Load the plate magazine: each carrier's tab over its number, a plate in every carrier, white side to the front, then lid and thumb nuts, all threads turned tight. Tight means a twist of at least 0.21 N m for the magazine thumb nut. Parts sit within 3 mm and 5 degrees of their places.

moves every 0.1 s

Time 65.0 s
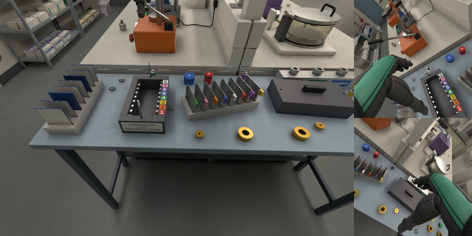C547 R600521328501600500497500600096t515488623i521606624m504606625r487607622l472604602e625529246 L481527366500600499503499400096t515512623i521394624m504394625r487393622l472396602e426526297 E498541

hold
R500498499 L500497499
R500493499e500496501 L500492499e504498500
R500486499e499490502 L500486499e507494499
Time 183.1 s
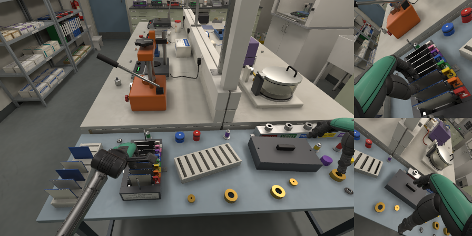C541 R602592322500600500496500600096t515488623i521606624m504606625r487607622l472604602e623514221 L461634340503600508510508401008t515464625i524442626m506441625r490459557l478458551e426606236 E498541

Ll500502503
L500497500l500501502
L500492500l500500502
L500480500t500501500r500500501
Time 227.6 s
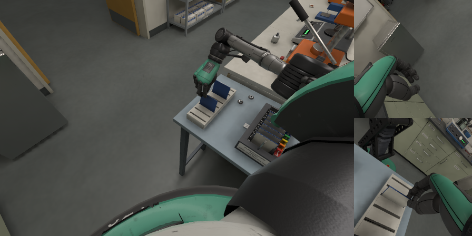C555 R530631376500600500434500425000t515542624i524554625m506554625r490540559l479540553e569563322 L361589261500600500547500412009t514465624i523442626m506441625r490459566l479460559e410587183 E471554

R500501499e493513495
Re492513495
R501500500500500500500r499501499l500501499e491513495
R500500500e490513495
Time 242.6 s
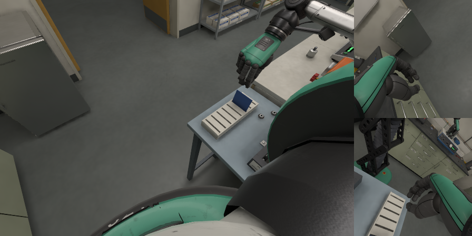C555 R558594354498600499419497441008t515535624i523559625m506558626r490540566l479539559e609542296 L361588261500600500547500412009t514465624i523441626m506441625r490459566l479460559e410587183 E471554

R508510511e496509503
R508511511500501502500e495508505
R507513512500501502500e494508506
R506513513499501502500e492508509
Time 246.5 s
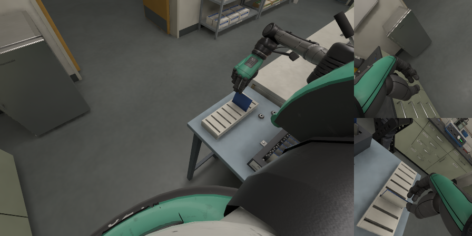C555 R569627378500600500421500438008t515535624i523559625m506558626r490540566l479539559e583555318 L361588261500600500547500412009t514465624i523441626m506441625r490459566l479460559e410587182 E471554

R500513500
R500508500
hold
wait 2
Rt500505500i500496500m500495500
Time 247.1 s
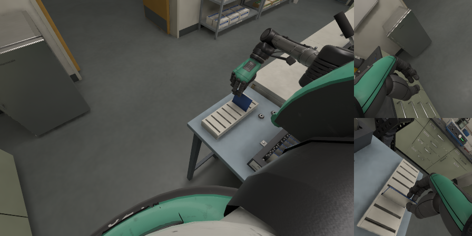C555 R569631378500600500421500438008t515535624i523559625m506558626r490540566l479539559e581557319 L361588261500600500547500412009t514465624i523441626m506441625r490459566l479460559e410587183 E471554

hold
Ri500495500m500494500
Rt500504500i500495500m500495500
Rt500499500i500495500m500499499
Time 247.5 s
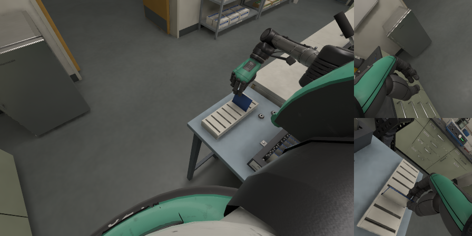C555 R569631378500600500421500438000t515539625i524554626m506553626r490540566l479539559e581557319 L361588261500600500547500412009t514465624i523441626m506441625r490459566l479460559e410587183 E471554

Rt501507498i499498499m500496498r500500499
Rt502515494i498496497m499493495r500500497l500500498e498507498
Rt502521491i498493496m499490495e497511497
Rt502519492r500500497l501500497e496511497
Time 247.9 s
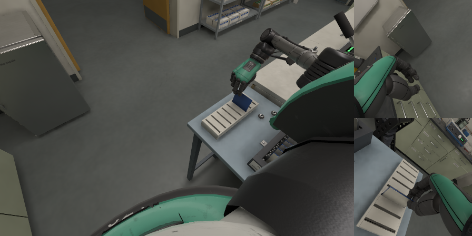C555 R569631378500600500421500438000t515541624i523553625m506553625r490540564l479539558e580559319 L361588261500600500547500412009t514465624i523441626m506441625r490459566l479460559e410587183 E471554

Ri499492497m499489495r500500497e496509497
Rr500500497l501501498e495509498
R500500499r500500497l500500498e494509498
Re494509498
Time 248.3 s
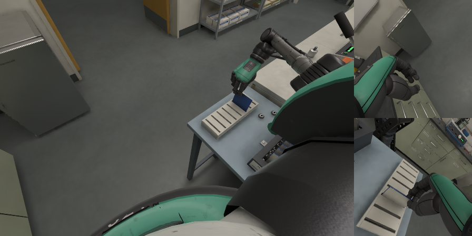C555 R569631378500600500421500438000t515541624i524553625m506553626r490540561l479540555e578563318 L361588261500600500547500412009t514465624i523441626m506441625r490459566l479460559e410587183 E471554

R500500500r500500497l500500498e493508499
R501499500e494508499
R501489500e502504497
R500476500r500501498l500501498
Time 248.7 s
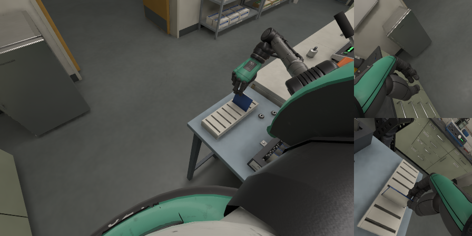C555 R569629378500600500421500438000t515541624i524553625m506553626r491540558l479540553e577566317 L361588261500600500547500412009t514465624i523441626m506441625r490459566l479460559e410587182 E471554

R501463500
R501453500500501500500e521485495
R501445500500504500500r499502499l500501499e528475495
R502441499500509500500e532469493
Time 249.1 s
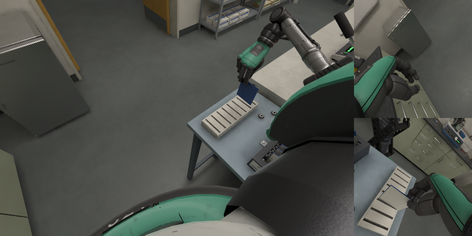C555 R569611378501600501420501440000t515541624i524553625m506552626r490541556l478541551e586560314 L361588261500600500547500412009t514465624i523441626m506441625r490459566l479460559e410587183 E471554

R505452495499519500500e535474485
R509467490499526501500e538481473
R512483487499526501500e535486469
R513493487499522501500e528490471
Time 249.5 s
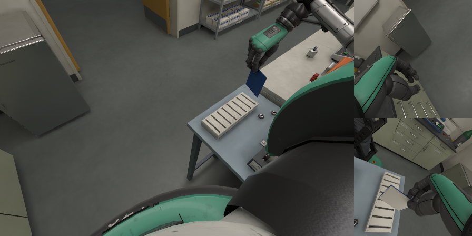C555 R572596375501600500405501467000t515541624i524553625m506552626r490542556l478542551e600551305 L361589261500600500547500412009t514465624i523441626m506441625r490459566l479460559e410587183 E471554

R512499488500519500500e521498473
R512501487500519500500
R515501484499523500500
R519501481499528500500
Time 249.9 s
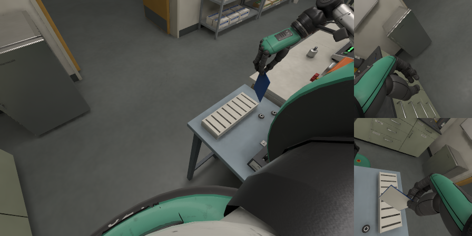C555 R576596369500600500400500496000t515541624i524553625m506552626r490542556l478542551e607555292 L361588261500600500547500412009t514465624i523441626m506441625r490459566l479460559e410587182 E471554

R522500479500530499500
R522499479500531499500
R521499479499531500500
R520500479499531500500e493525460
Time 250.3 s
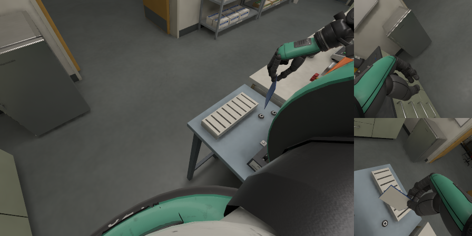C555 R585595361500600500408500540000t515541624i524553625m506552626r490542556l478542551e608567274 L361588261500600500547500412009t514465624i523441626m506441625r490459566l479460559e410587183 E471554

R520501479499531499500
R519501479499531499500
R519500479500531499500
R519500479500530499500
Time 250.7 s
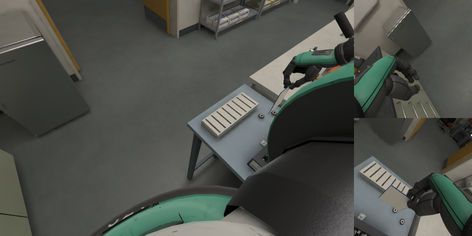C555 R593595352500600500435500576000t515541624i524553625m506552626r490542556l478542551e603576257 L361588261500600500547500412009t514465624i523441626m506441625r490459566l479460559e410587183 E471554

R519500479500530498500
R519501479500531498500
R519501479500531498500
R519500479500531497500
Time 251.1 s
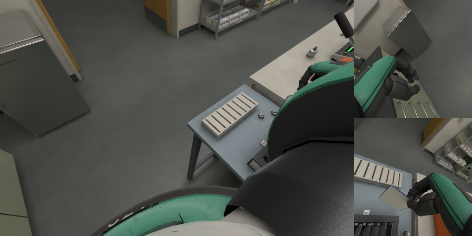C555 R602595343503600501475500597000t515541624i524553625m506552626r490542556l478542551e597580243 L361588261500600500547500412009t514465624i523441626m506441625r490459566l479460559e410587183 E471554

R519500480500531497500
R519500480501531497500t501518493i498491497r500501500
R519501479501530497500
R519501479500530498500
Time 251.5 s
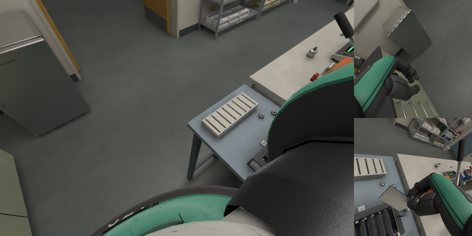C555 R610595334507600501519498598000t515541624i524553625m506552626r490543556l478542551e590582234 L361588261500600500547500412009t514465624i523441626m506441625r490459566l479460559e410587183 E471554

R518501480500531498500e490501488
R518502481500531497500e492501490
R516506483500530497500
R512511486500528498500
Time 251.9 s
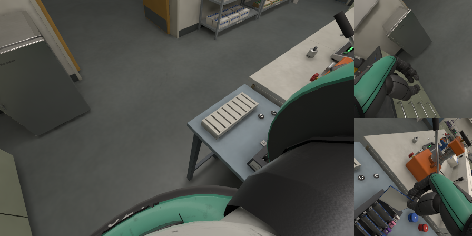C555 R618596326510600498559496580000t515541624i524553625m506552626r490543556l478542551e585584230 L361588261500600500547500412009t514465624i523441626m506441625r490459566l479460559e410587183 E471554

R508516491500522499500
R504518496499515500500
R502512498499508500500
hold
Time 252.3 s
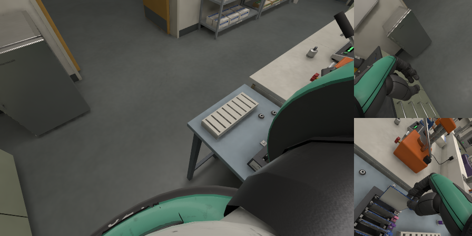C555 R620603323509599496577495564000t515541624i524553625m506552626r490543556l478542551e581587231 L361588261500600500547500412009t514465624i523441626m506441625r490459566l479460559e410587183 E471554

hold
R499503500501498499500
R499507500502497498500
R499509500502497497500
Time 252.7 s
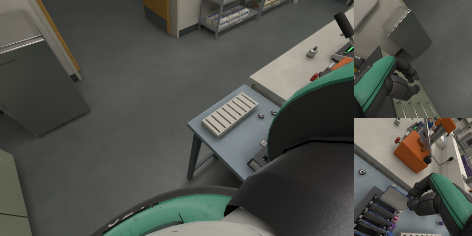C555 R620604323511599497576493565000t515541624i524553625m506552626r490543556l478542551e580587229 L361588261500600500547500412009t514465624i523441626m506441625r490459566l479460559e410587183 E471554

R499509499502497497500
R499506500502498498500
hold
R501503500i497491496m500491495
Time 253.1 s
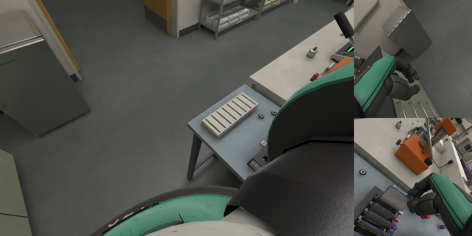C555 R620606323514599500574490567000t515541624i524553625m506552626r490543556l478542551e577587227 L361588261500600500547500412009t514465624i523441626m506441625r490459566l479460559e410587183 E471554

R501506501
R502505502500501500500
R504503503500502500500
R503504503
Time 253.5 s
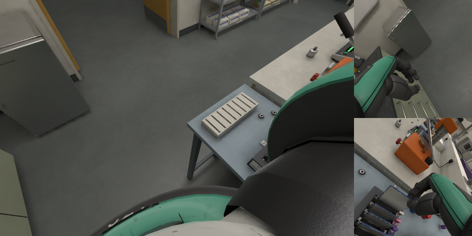C555 R621608324514599500575490566000t515541624i523553625m507552626r490543556l478542551e577587227 L361588261500600500547500412009t514465624i523441626m506441625r490459566l479460559e410587183 E471554

R501505502
R498504503500499500500
R497503504500498500500
R498504503501497501500
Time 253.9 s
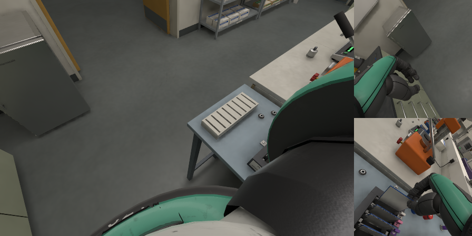C555 R620610325514599500574490567000t515541624i523553625m507552625r490543556l478542551e577588228 L361588261500600500547500412009t514465624i523441626m506441625r490459566l479460559e410587183 E471554

R501506499502498502500
R503507495504500503500e494496490
R504507492505501503500
R503503494503501502500
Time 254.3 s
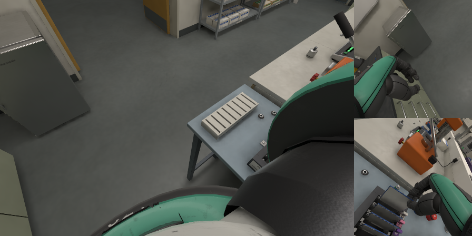C555 R621613324510599505574489567000t515541624i523553625m507552625r490543556l478542551e575587225 L361588261500600500547500412009t514465624i523441626m506441625r490459566l479460559e410587183 E471554

R501501497
hold
hold
R500511499501500501500
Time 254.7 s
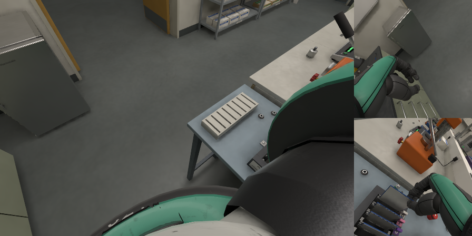C555 R621614323510599505574489567000t515541624i523553625m507552625r490543556l478542551e574587224 L361589261500600500547500412009t514465624i523441626m506441625r490459566l479460559e410587183 E471554

R501522498502500501500
R501529499502500501500e498496492
R500529500e504494492
R500523500
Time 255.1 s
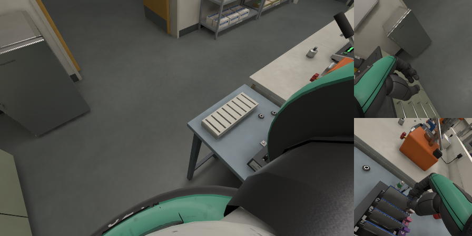C555 R622624323508599507574489566000t515541624i523553625m507552625r490543556l478542551e573586222 L361588261500600500547500412009t514465624i523441626m506441625r490459566l479460559e410587183 E471554

R500515500
R500507500
hold
R500500500
